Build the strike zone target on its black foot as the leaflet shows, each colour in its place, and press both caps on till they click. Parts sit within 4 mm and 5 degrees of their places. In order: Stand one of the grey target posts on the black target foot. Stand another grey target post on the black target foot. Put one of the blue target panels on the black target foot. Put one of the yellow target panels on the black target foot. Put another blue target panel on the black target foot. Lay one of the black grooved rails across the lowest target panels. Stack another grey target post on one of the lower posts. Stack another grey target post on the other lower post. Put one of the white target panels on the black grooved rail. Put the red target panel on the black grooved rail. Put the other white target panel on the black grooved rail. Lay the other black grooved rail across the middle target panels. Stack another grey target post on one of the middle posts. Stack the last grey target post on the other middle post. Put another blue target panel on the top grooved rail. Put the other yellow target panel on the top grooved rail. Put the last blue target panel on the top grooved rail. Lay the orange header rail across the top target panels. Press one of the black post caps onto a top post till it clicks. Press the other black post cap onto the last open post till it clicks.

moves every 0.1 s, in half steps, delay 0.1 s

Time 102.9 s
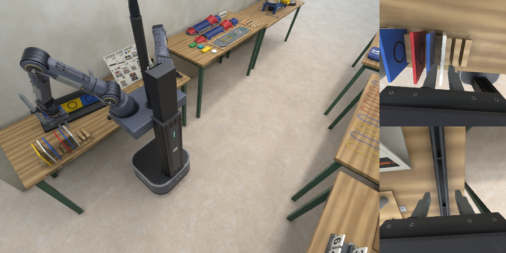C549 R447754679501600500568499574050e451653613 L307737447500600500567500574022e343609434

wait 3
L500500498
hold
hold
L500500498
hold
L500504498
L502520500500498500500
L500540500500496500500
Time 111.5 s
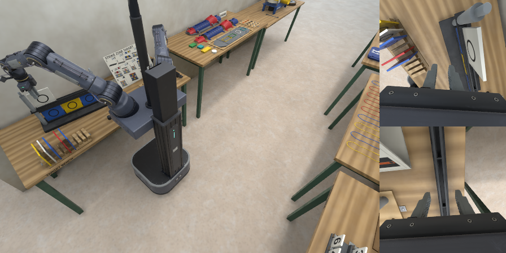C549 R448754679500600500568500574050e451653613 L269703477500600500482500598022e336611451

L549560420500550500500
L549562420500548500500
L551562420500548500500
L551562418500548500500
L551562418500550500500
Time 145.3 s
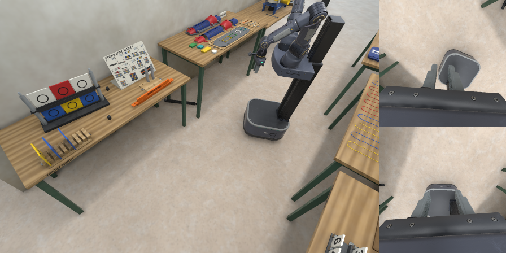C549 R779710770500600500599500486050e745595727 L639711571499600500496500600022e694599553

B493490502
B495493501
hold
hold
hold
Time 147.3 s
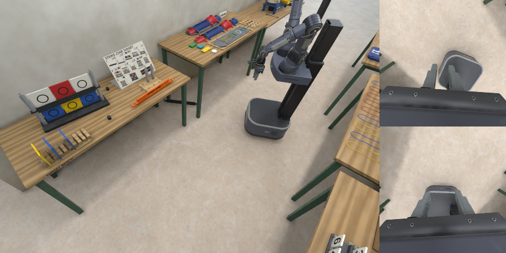C549 R782730773500600500599500487050e748614733 L643730574499600500495500600022e697618556

R500538498e500542496 L500540500e502542502
R500544500e500544500 L500544500e500544500
R500546500e500544502 L502546500e500544500
R502542500e500544500 L502542498e502542500
R502542498e500542500 L500540498e502542500
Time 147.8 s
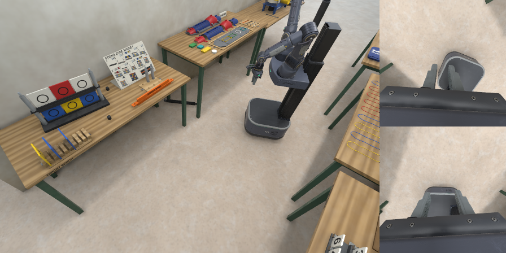C549 R782740773500600500599500487050e748623733 L643741574499600500495500600022e697627556

R502540500e500540498 L500538500e502542500
R500542500e500542500 L502544500e500544500
R500542500e500544498 L502544500e500544500
R500544498e500544502 L500544498e498544500
R502544498e500542502 L500542498e500542500
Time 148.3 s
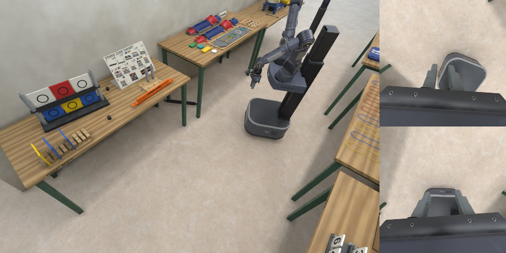C549 R782753773500600500599500487050e748637732 L643753574499600500495500600022e697640556

R502540500e500542500 L500540500e500542500
R500540500e500542498 L502540500e502542500
R500540500e500542498 L500540500e502542500
R502540498e500542498 L502540500e502542502
R502542500e500544500 L500544500e500544500
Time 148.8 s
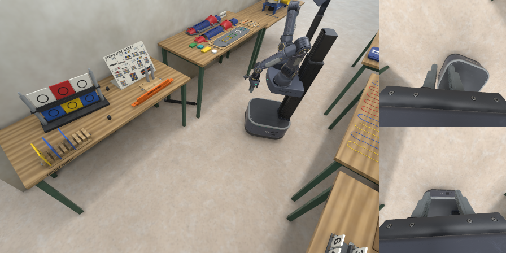C549 R782763773500600500599500487050e748646732 L643763574499600500495500600022e697649556

R500542500e500544500 L502542498e500544500
R500544500e500544502 L500544498e498542500
R500542498e500542500 L500542500e500542500
R500546498e500544500 L500546500e498544500
R502542500e502542498 L502542500e502542500
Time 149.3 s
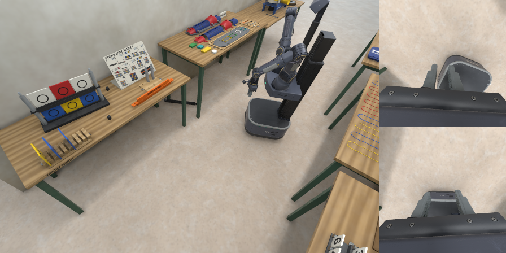C549 R782775773500600500599500487050e748660732 L643776574499600500495500600022e697663556

R502540500e500542500 L502540500e502542500
R500542500e500544500 L502542498e500544500
R500544500e500544500 L500542498e500544500
R502542498e500544500 L500542500e500544500
R500540498e500542498 L500540500e500542500
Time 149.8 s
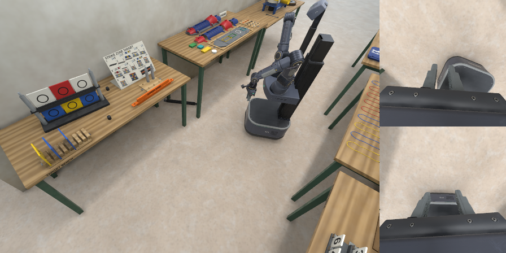C549 R782787773500600500599500487050e748671733 L643787574499600500495500600022e697674556

R500540500e500542498 L500540500e500542500
R502540500e500542500 L500542500e500542500
R502540500e500542500 L502542500e500542500
R500542500e500542500 L502542498e500542500
R500544500e500544500 L500544498e500544500
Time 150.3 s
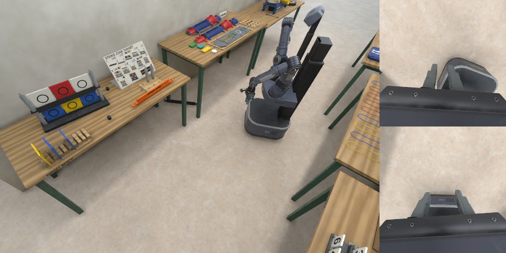C549 R782798773500600500599500487050e748682732 L643798574499600500495500600022e697685556

R500544498e500544498 L500542500e500544500
R500540498e502542498 L500540500e502542502
R500536500e502538494 L502534500e504538502
R500530500e504536490 L500530500e508536504
R502524500e502530492 L500524498e506530502
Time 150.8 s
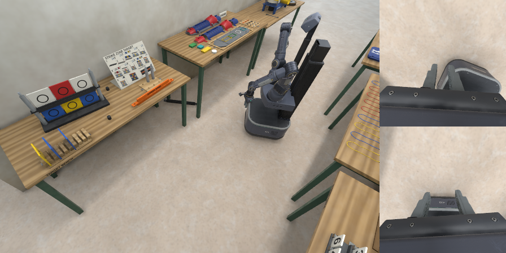C549 R781807773500600500599500487050e748691732 L643807574499600500495500600022e698694556

R502516500e500520496 L500518498e502520500
R500510500e500510502 L502510500e500510500
hold
L500502500
hold
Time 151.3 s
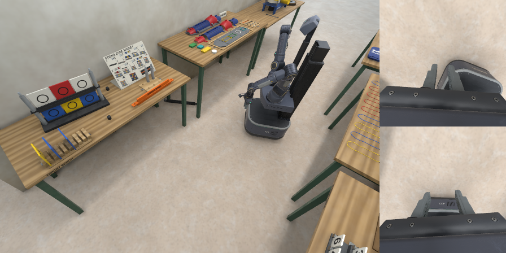C549 R782810773500600500599500487050e748695731 L643810574499600500495500600022e699699557

hold
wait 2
R500508500e500510500 L502508500e500510500
R500522500e500522500 L502520500e500522500
R502534500e500536500 L500534500e500536500
R502544500e498544502 L500544498e498542500
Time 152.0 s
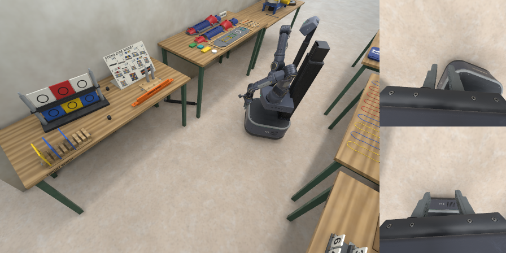C549 R782812773500600500599500487050e748697731 L643813574499600500495500600022e698701556

R500554500e496550510 L500556498e492550498
R500552498e498548508 L500552500e494546496
R502546498e500544504 L500546500e498546498
R502540500e500542500 L500540500e502542500
R500542500e500544500 L502542500e500544500
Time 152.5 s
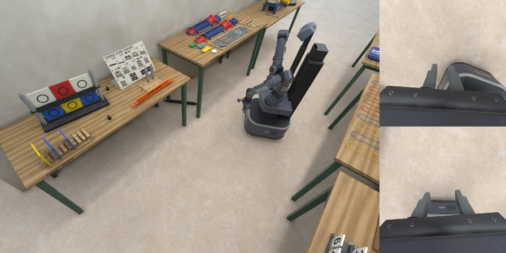C549 R782826773500600500599500487050e748712732 L643826574499600500495500600022e697715556

R500542500e500542500 L502542500e500542500
R500544500e500542500 L500544498e500542500
R500540500e500542500 L500542500e500542502
R500540500e500542498 L500540500e502542502
R502542500e500544500 L500542500e502544500
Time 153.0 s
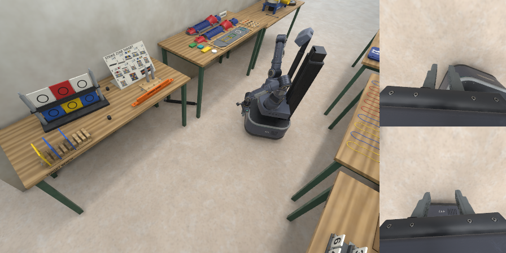C549 R782837773500600500599500487050e748723732 L643838574499600500495500600022e697726556

R502544500e500544500 L500542500e500544500
R500542498e500544500 L502542500e500544500
R500538498e502540496 L502538500e504540502
R500528500e504536488 L500530498e508538504
R500516500e504522490 L500516498e508524504
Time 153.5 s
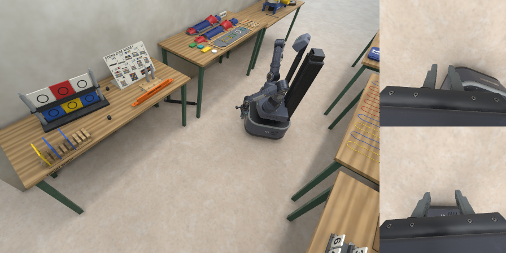C549 R782848773500600500599500487050e748734731 L643849574499600500495500600022e698737556

hold
L500500500
hold
hold
hold
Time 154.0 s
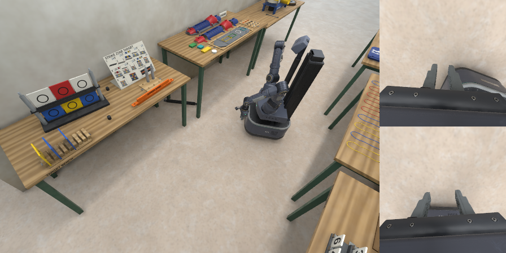C549 R782849773500600500599500487050e748735731 L643850574499600500495500600022e698738557

R500502502
R496504504498496498500
R490508510496492496500
R481514517492486492500
R473524525488480490500e483518531
R463530530489474486500e478522537
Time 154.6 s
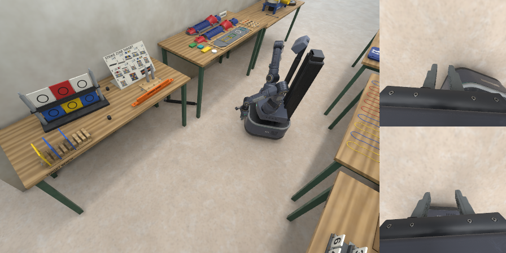C549 R779852776504600496600495494050e745737735 L643850574499600500495500600022e698738557

R452538538487468483500e470528543
R436546545487460481500e458536548
R422554549489456480500e452544552
R402562554493452480500e444548552
R382572553495450482500e438558551
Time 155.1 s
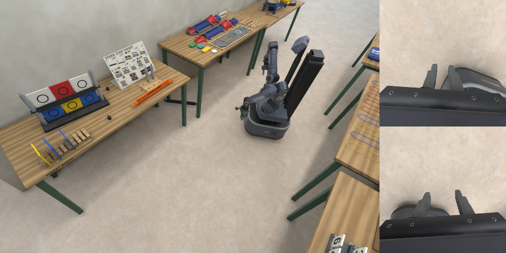C549 R765862785521597489595482525050e737744745 L643850574499600500495500600022e699738557

R362580546499446486500e432566545
R340588535500444490500e426570539
R317594519504442494500e421576533
R296602500506442502500e417584527
R283604473508444510500e417588517
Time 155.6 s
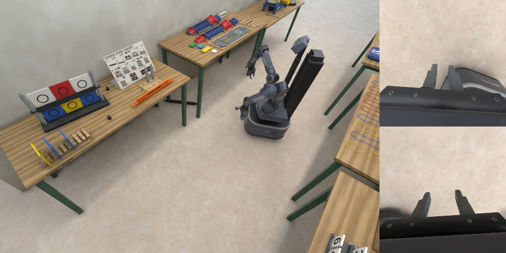C549 R721886796536593505566471570050e714766758 L643850574499600500495500600022e698738557

R274602447507448516500e418590507
R273596419505452522500e416592495
R280588395503458526500e422592487
R295578375501464530500e429590479
R312566362497470532500e433588471
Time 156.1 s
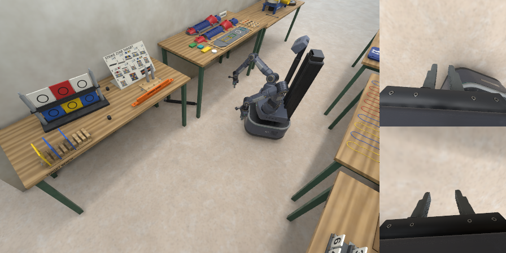C549 R669910779517597519537475589050e697786757 L643850574499600500495500600022e699738557

R330556353495476532500e441582466
R354542356493480532500e451576466
R372534357491484530500e457570464 Le496502498
R399524374491490526500e465560465 Le498502500
R417518384489492522500e473552467
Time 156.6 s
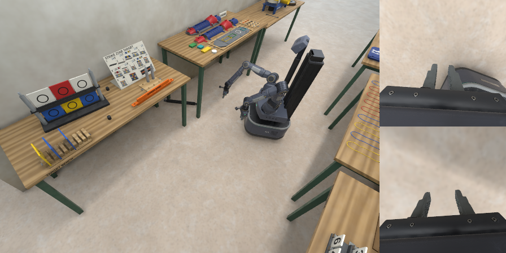C549 R626924742487598515523488597050e682807748 L643850574499600500495500600022e698738557

R436510405491494518500e481544473
R453506426493496516500e485534477
R466506443494498512500e489526482
R479502467496500508500e494516490
R493500486
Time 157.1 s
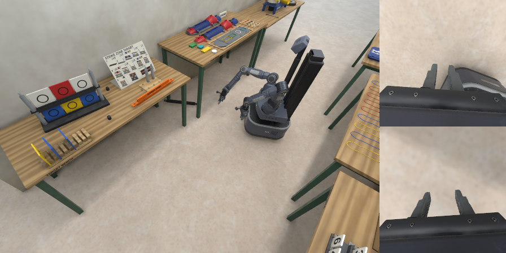C549 R610928717472596506519499598050e677818740 L643850574499600500495500600022e699738557

hold
hold
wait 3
R500500502
hold
hold
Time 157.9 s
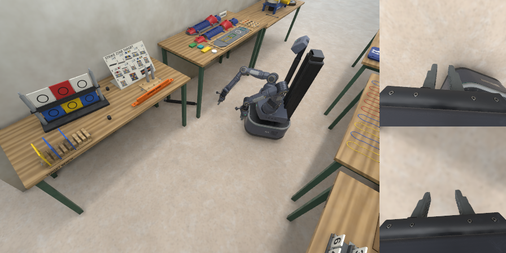C549 R609928716471596506519500598050e677819740 L643850574499600500495500600022e699738557

hold
B501500500
B506500500
B514499501
B524499501
B532498502
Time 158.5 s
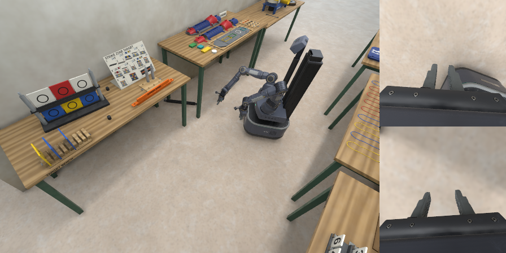C549 R604928717471595506519500598050e671819742 L638850575499600500495500600022e694738558

B540498502
B548498503
B555498503
B561497503
B565497503
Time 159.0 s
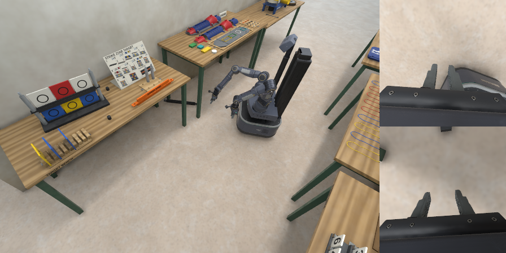C549 R579928723471596505518500598050e646819748 L614850581499600500494500600022e670738565

B569497504
B571497504
B571497504
B571497504
B572497504
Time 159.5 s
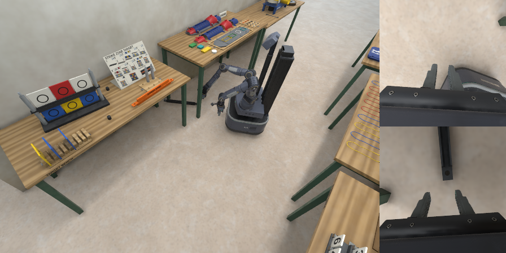C549 R542928731471595505517500599050e608819758 L579850590499600500493500600022e635738575

B568497504
B564497503
B560497503
B554497503
B547498503
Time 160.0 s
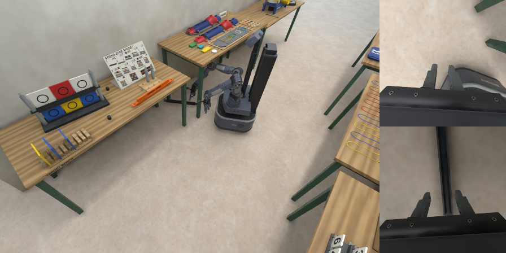C549 R509928739471596505515500599050e575819765 L548850598500600500491500600022e604738583

B540498502
B532498501
B524499501
B514499501
hold
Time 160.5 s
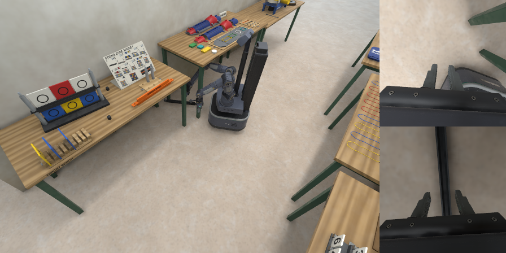C549 R494928742471596505515500599050e561819769 L534850601500600500491500600022e591738586

hold
hold
hold
R500502500
R498522502
